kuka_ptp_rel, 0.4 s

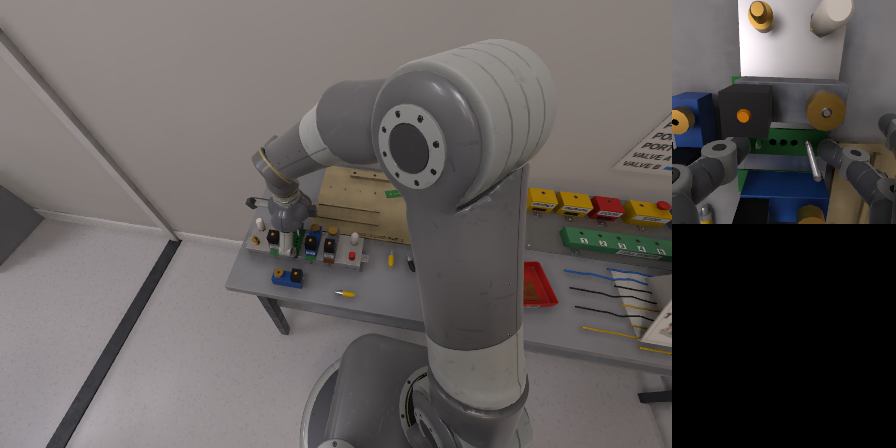R joints -39 25 13 112 -22 52 40, 380 381 64, 0 0 -100, 100 6 0, 63, tips 0 -44 176, 30 95 176, 0 43 178, -30 95 176. Torso joints 694. Camera 9 174 731, 55 14 -83, 24 -97 0

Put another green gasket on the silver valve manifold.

PTP_REL {A1 0.17, A2 -1.08, A3 0.18, A4 -0.35, A5 -0.08, A6 1.64, A7 -0.81}
GRIP(93.8)
SET_thumb({thumb_x 0.0, thumb_y -21.9, thumb_z 1.4})
SET_index({index_x 0.0, index_y 24.9, index_z -16.3})
SET_middle({middle_x 0.0, middle_y 26.8, middle_z 2.4})
SET_ring({ring_x 0.0, ring_y 22.2, ring_z -13.8})
